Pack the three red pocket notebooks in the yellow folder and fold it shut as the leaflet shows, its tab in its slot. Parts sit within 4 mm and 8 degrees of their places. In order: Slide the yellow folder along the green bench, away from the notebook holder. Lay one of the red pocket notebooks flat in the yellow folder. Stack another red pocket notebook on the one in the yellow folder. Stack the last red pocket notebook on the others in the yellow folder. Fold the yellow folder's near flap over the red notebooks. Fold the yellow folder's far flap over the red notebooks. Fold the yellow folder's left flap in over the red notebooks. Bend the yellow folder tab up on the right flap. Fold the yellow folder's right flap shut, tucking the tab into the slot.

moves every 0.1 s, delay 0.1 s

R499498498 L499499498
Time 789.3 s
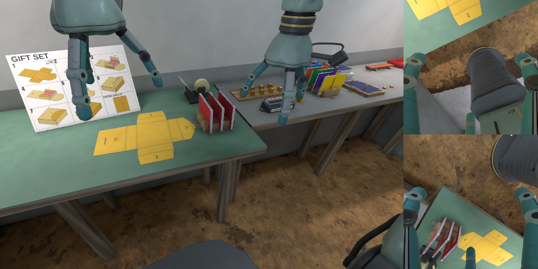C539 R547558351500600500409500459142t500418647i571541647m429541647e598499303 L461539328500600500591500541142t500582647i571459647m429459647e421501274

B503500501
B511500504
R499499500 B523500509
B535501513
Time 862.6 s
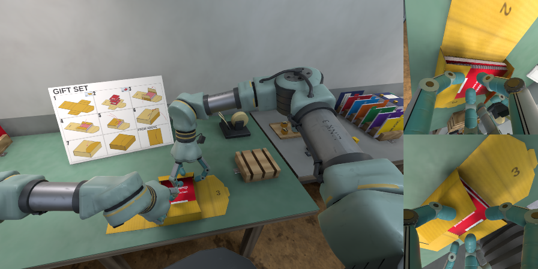C538 R487621343498596472549477416048t500468632i528516633m472516633e552543344 L471622325513587548412487547023t500519646i517490647m483490647e395563285

R514507499500484508500t500500501
R510506500500488506500
R506503500500492504500t500500502
Li511496504
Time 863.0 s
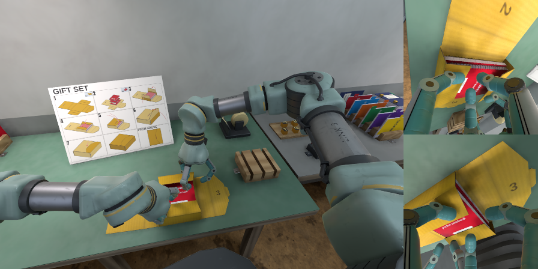C538 R491623342495596471564481425048t500468632i528516633m472516633e559545343 L471622325513587548412487547023t500519646i517491647m483490647e394563285

R501500499t500499502
hold
hold
hold
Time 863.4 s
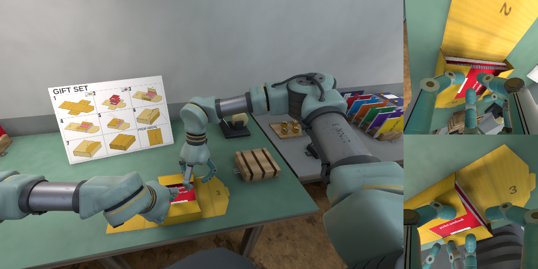C538 R491624343494596471566482427048t500468634i528516633m472516633e560546343 L471622325513587548412487547022t500519646i517491647m483490647e395563285

hold
hold
R500499499t500499501m500500501
R501498498501500500500t500497504i503502504m497502504
R502497497502501501500t500497505
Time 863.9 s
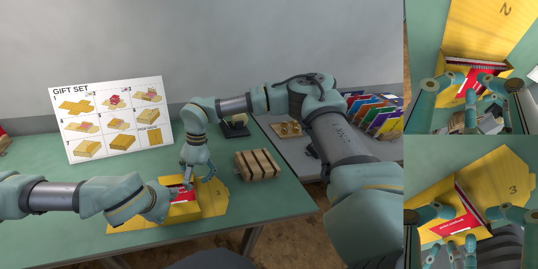C538 R491624343495596471566482427048t500468634i528516633m472516633e560546343 L471622325513587548412487547022t500519646i517491647m483490647e394563285

R503496497503501502500t500495505i504502504m497502504
R503496496504501503500t500492506i503502504m497502504
R504496496504500503500
R504496495504500503500t500491505i504502505m496502505
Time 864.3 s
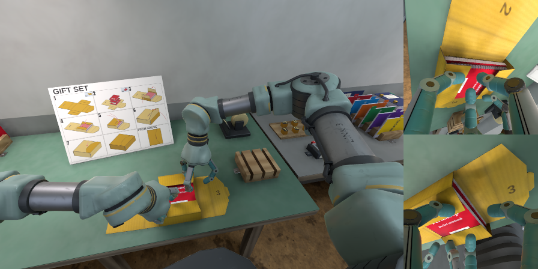C538 R492623342493596474566485426057t500464640i532518638m468518638e562545343 L471622325513587548412487547022t500519646i517491647m483490647e394563285

R504497495504500503500t500496501i502501503m498501503
R504497495504501503500t500494503i504502506m496502506
R504498495504501503500t500500499i501501503m499501503
R504498495504501503500t500497502i504502504m496502504 Li511495503
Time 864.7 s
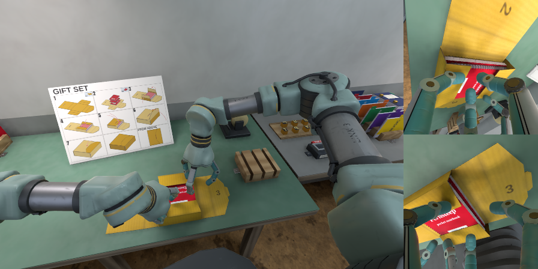C538 R493622341490597478566490426067t500458643i536520643m464521643e566545342 L471622325513587548412487547022t500519646i517491647m483490647e394563285

R505498494504501503500t500500501i501501502m498501502
R505498494504501503500t500495502i505503501m495503501
R505499494504501503500t500497502i502501501m498501501
R504500494504501503500t500492501i506503500m495503500
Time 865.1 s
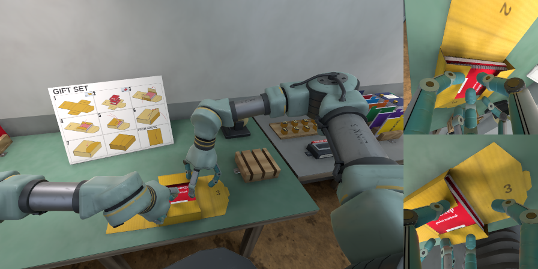C538 R495622340486597482565496424074t500455645i539523646m461523646e570545341 L471622325513587548412487547022t500519646i516491647m483490647e394563285

R504500494504501503500t500496501i502501500m498501500
R504501494504501503500t500491500i506503500m494503500
R504501494i503502500m497502500
R503501495503500502500t500493500i504503500m496502500
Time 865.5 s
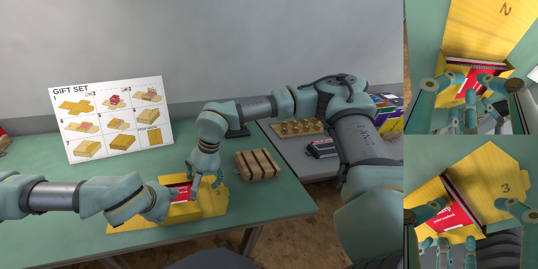C538 R496622339483598487565501424085t500448647i543525646m457525647e574545340 L471622325513587548412487547022t500519646i517491647m483490647e394563285

R502501496t500495500
Rm498501500
Rt500499500
Rt500501500
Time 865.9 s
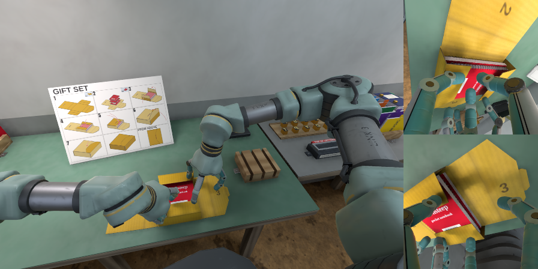C538 R497623338481598489564504424095t500441646i547527646m453527647e576546339 L471622325513587548412487547022t500519646i517491647m483490647e394563285

hold
Rt500502501
Rt500503501 Li510495504
hold
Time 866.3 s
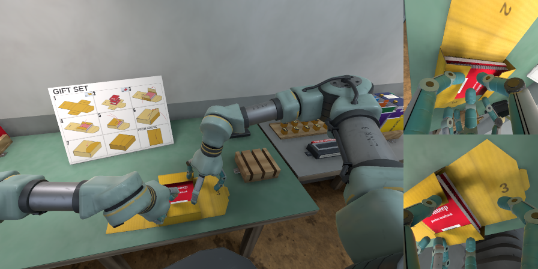C538 R497623338481598489565504424096t500442646i547528646m453527647e576546339 L471622325513587548412487547022t500519646i517491647m483490647e394563285

Rt500503500
hold
R500500499t500503500
hold
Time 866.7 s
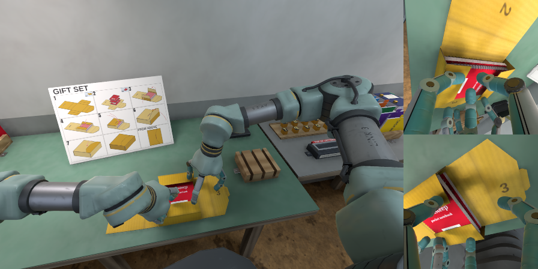C538 R497623338481598489565504424094t500444647i547528646m453527647e576546339 L471622325513587548412487547022t500519646i516490647m483490647e394563285

Rt500502500 Li511495504
hold
Rt500501499
hold
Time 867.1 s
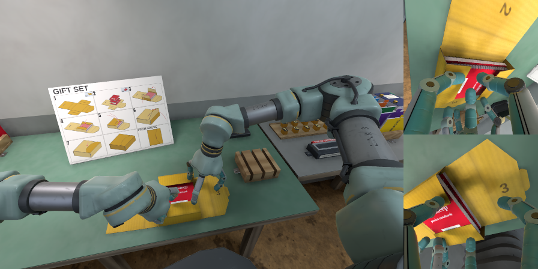C538 R497623338481598489565504424093t500446647i547528646m453527647e576546339 L471622325513587548412487547022t500519646i516491647m483490647e394563285

hold
hold
R499500499502501500500t500499500
R499501499504501501500
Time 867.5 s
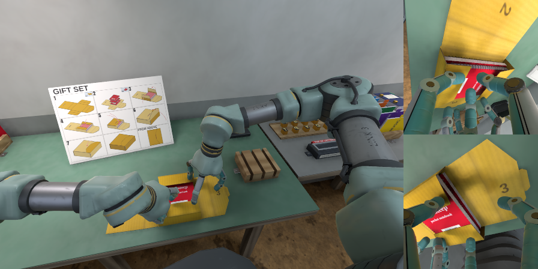C538 R497623338481598489565504424093t500446646i547528646m453527647e576546339 L471622325513587548412487547022t500519646i516490647m483490647e394563285

R499502499507502501500 Li511495503
R499503499509502501500
R499504498509502501500
R499504498507502501500t500500501
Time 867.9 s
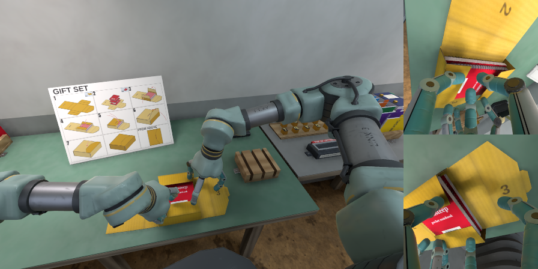C538 R497624338480598495563509423093t500446646i547528646m453527647e576546339 L471622325513587548412487547022t500519646i516491647m483490647e394563285

R499503498505501501500 L499500498
R500502499 L497497497
L491492495499499500500
L483487492498497499500
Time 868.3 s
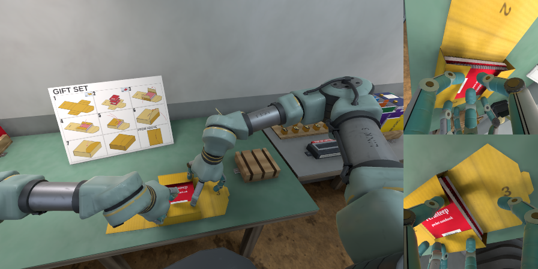C538 R497624338478598502562515423094t500446647i547528646m452528646e576546339 L470622325513587548412487547023t500519646i517490647m483490647e394563285

R499502499 L470486490494493498500
L459488490490487498500i504499501e472488479
Rm501500501 L447492492484481497500i495503499e468488474
L440496494480476496500i491504497
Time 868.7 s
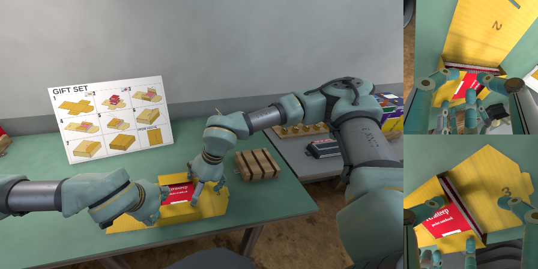C538 R497624338478598502562515423094t500445647i547528646m452527646e577547339 L463619322511589545410490542030t500519646i526486650m483490647e388561281

L437499495478474495500i491504497
Rt500500499 L440500496479474495500
L450500496482478496500
L462500497487483497500
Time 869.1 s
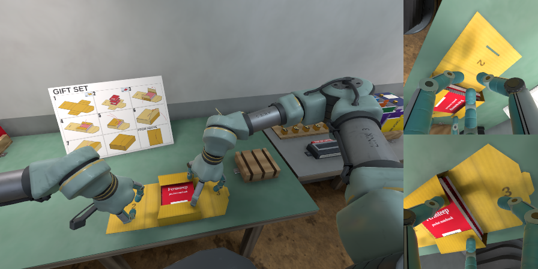C538 R497625338478598501562515423093t500446647i547528646m453528646e577547339 L445618321506596527402501519023t500519646i518490647m483490647e379558273

Rm500499501 L477500497492490498500
hold
hold
hold
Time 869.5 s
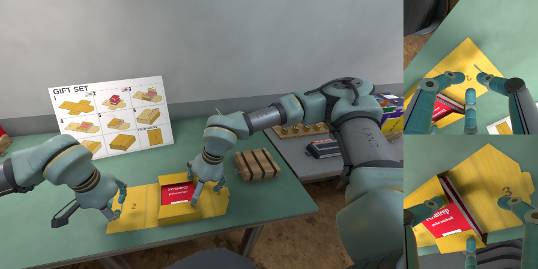C538 R497625338478598501562515423093t500445646i547528646m453528646e577547339 L436619320506598517400505504023t500519646i517490647m483490647e376558269

Rt500500501
hold
hold
Lt500509503i508496503m492496503
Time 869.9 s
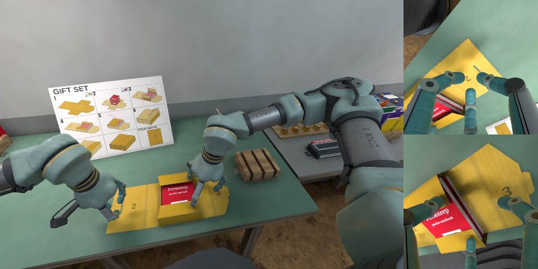C538 R497625338478598501562515423093t500446647i547528646m453528646e577547339 L435619320506598516400505503023t500519646i517490647m483490647e376558268

Lt500530506i525485506m476486505
Lt500545504i540477504m457475503
Lt500549498i540477500m461478500
Lt500534495i532482495m467481495
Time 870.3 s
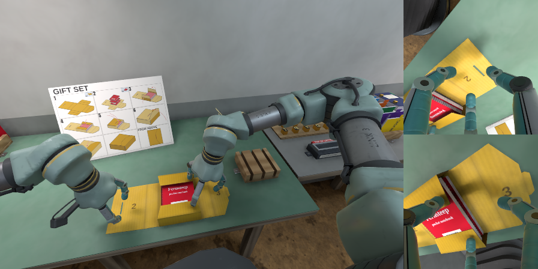C538 R497625338478598501562515423093t500446647i547528646m453528647e577547339 L435619320505598516400505504071t500545652i537479653m463479652e376558269

Rt500499500 Lt500520495i520488494m481489494
Rm499499501 Lt500506498
Lt500503499m495497498
Lt500502499i502499499
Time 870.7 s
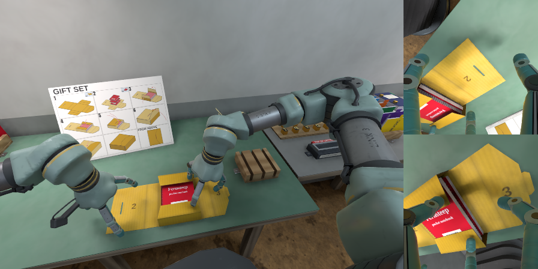C538 R497625338478598501562515423093t500445647i547528646m453528647e577547339 L435619320505598516400505504142t500580647i569460648m431460647e376558269

hold
Lt500500499i500501500m501500500
Lt500488500i492505500m509505500
L499500500499499500500t500487500i490506500m511506500
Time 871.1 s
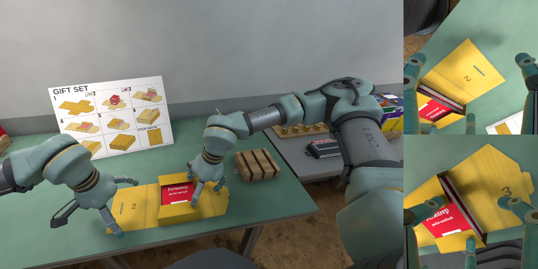C538 R497625338478598501562515423094t500445647i547528646m453527647e577547339 L435619320505598516400505504142t500582646i571459647m429459646e376558269

L499501500t500489500i490505500m510506500
L498502499498498500500t500493500i491505500m509506500
R500501499t500500499 L498504499498498500500t500495500i491505500m510506500
L498504499498497500500t500495500i491505500m510506500
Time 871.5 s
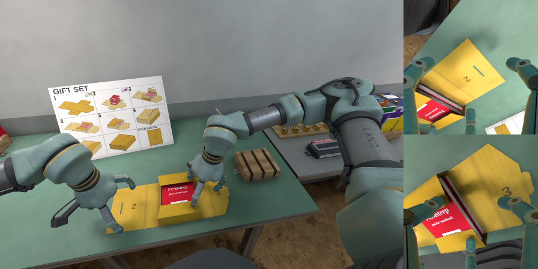C538 R497625338478598501562515423094t500445647i547528646m453527647e577547339 L435619320505599516400505503120t500567647i559466647m441466647e376558269

L498505499498497499500t500495500i491505500m510505500
L498505499498497499500t500493500i491505500m510505500
L498505499497497499500t500493500i491505500m510506500
L498504499497497500500t500492500i490506500m510506499
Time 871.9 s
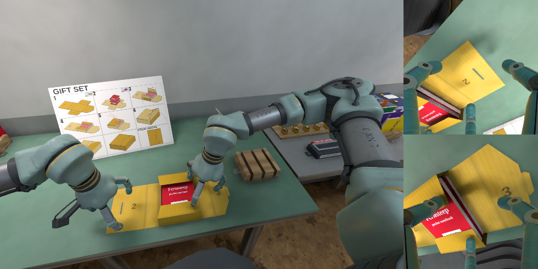C538 R497624338478598501562515423094t500445646i547528646m453527647e577547338 L435621320505599513400505500098t500561647i548472647m453473647e376559269

Rt500501501 L498504499497497500500t500492500i490506497m510506494
L498504499498497500500t500492500i490506493m510506490
L498505499498497499500t500492500i490506488m510506487
Rm499499500 L498505499498497499500t500489495i492505488m504502494
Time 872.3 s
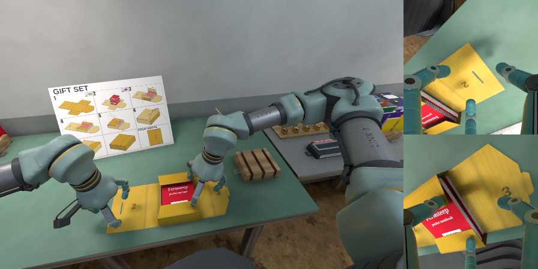C538 R497624338478598501562515423094t500445646i547528646m453527647e577547339 L434623320505599511400506496072t500551647i536479644m466480642e376560269

L498505499497497499500t500488491i497502494m503502495
L498505499497496499500t500488489i498501497
L498505499t500491493i498501498m502501498
Rm499500500 L498505499498497500500t500496501i495503497m505502498
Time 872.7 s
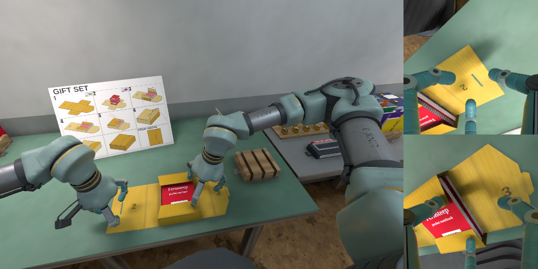C538 R497624338478598502562515423094t500445647i547528646m452527647e577547339 L434624320506600508400507493052t500537639i529484634m472484633e377562269

L498504499498497500500t500503503i499500499m500500499
L498504499497497500500t500500499m499500500
L498504499497496499500t500498495i501499500m499500500
L498505499t500497494i501499500m499499500
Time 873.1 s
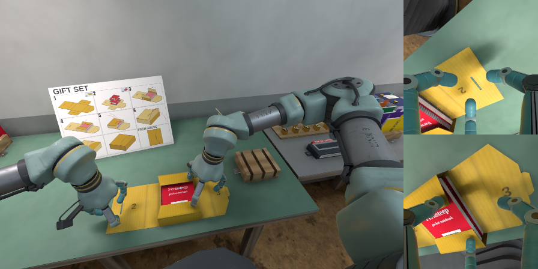C538 R497625338478598502562515423094t500445647i547528646m452527646e577547339 L433626320506600506401507489048t500535638i526485632m474485632e377563270

L498505499498497499500m499499500
L498505499498497500500t500500499i501500501
Rm500500501 L498505499498497500500
L498506499498497500500
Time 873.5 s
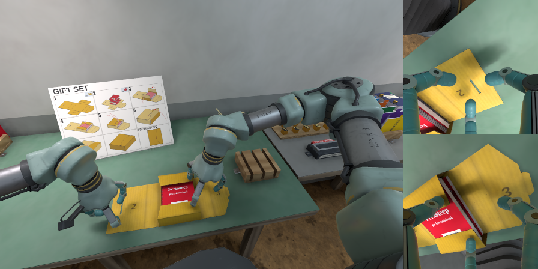C538 R497625338478598502562515423094t500445647i547528646m452527646e577547338 L432628320507600503401507486048t500532633i527484632m472484632e377564270

L498507499
L499508499
L499508499
L500508499
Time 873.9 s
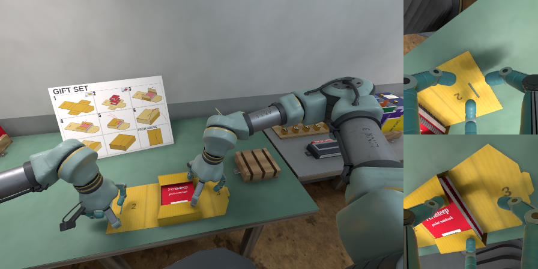C538 R497624338478598502562515423093t500445647i547528646m453527647e577547338 L432630319507600502402507483048t500532633i528484633m472484632e378565270

L500509499
L500509499
L500508499
L500505499
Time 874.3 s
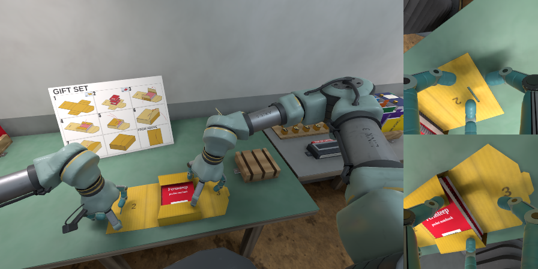C538 R497624338478598502562515423093t500445647i547528646m453527647e577547338 L432633320507600502402507483048t500532633i528484633m472484632e378567270

L500503499
L500501499500500500500
hold
hold
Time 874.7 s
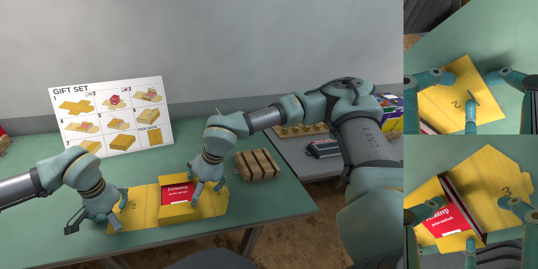C538 R497624338478598502562515423093t500445647i547528646m453527647e577547338 L432635319507600502402507483048t500532633i528484633m472484632e378568270

hold
L500500499
Rt500500499 L500501499
L501503499
L502504500
L504503500
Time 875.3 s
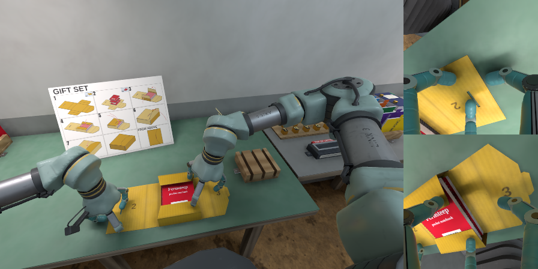C538 R497624338478598502562515423094t500445646i547528646m453527647e577547339 L432636320507600501402507483048t500532633i528484633m472484632e378568270

L505502500
Rt500501501 L506501500
L506501499
L505501499
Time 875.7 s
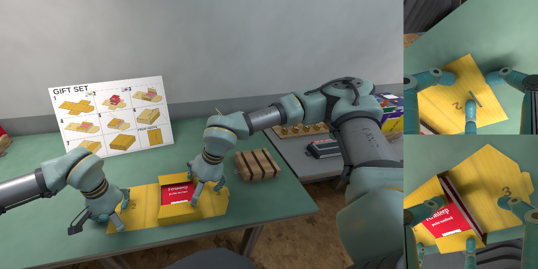C538 R497624338478598502562515423093t500445646i547528646m453527647e577547339 L433636320506600502402506483048t500532633i528484633m472484632e379569271

hold
L503500499
Rm499500501 L502499499500500498500
L502496499500500496500
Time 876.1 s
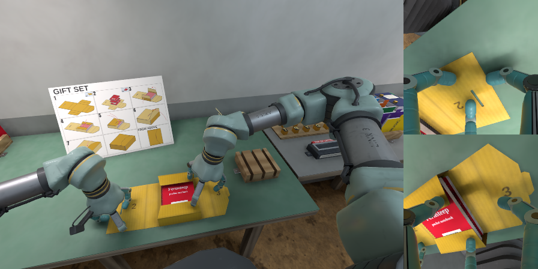C538 R497624338478598502562515423093t500446647i547528646m453527647e577547339 L434636320506600502402506483049t500533633i528484633m472484632e380569271

L501492499500500494500
L501487498501500492500t500498500
L501482498502500491500t500497500
Rt500499500 L502476499502500489500
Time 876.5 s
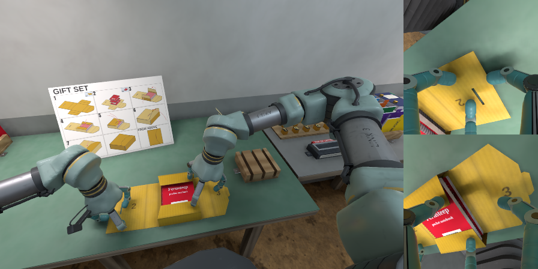C538 R497624338478598501562515423093t500446647i547528646m453527647e577547338 L434634320512599502402512483050t500534634i528484633m472484632e378569270

Rm499500500 L504471499502500489500t500496499
L507466500502500490500
L511462501502500491500
L516460502t500495498
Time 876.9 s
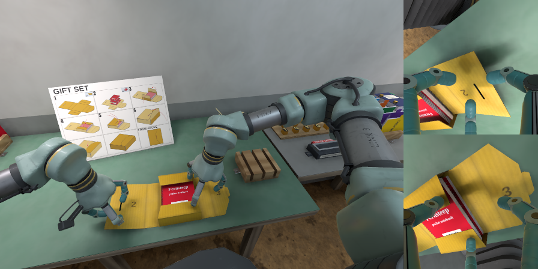C538 R497624338478598502562515423093t500445647i547528646m453528647e577547339 L436626320522597504404522483050t500534635i528484633m472484632e375568266

Rm498500500 L522459503501501495500
L528460504
L534461505
L539464506
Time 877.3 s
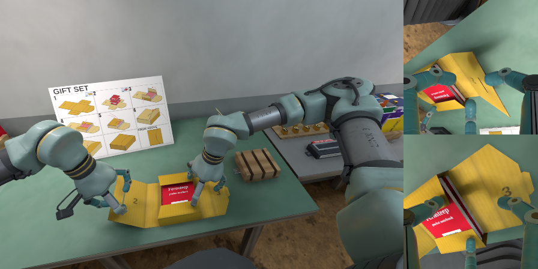C538 R497624338478598502562515423094t500445647i547528646m453527646e577547339 L442614321527596505405527484047t500530633i528484633m472484632e376564268

L543466507t500501500
Rm499500501 L546471507t500502500
L549476507
L550482506500501500500
